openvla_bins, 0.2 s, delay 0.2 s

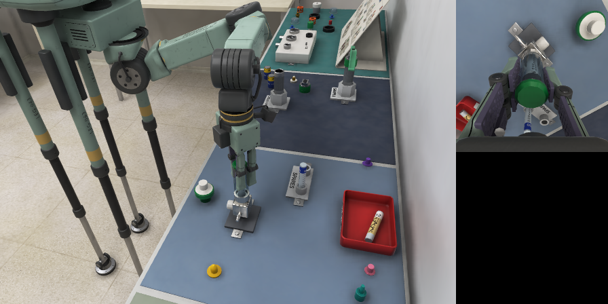R 27 48 761, 7 78 62, -49 -51 70, 30. Camera 654, -7 -78 -62

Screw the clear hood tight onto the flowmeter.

128 128 128 134 191 178 43
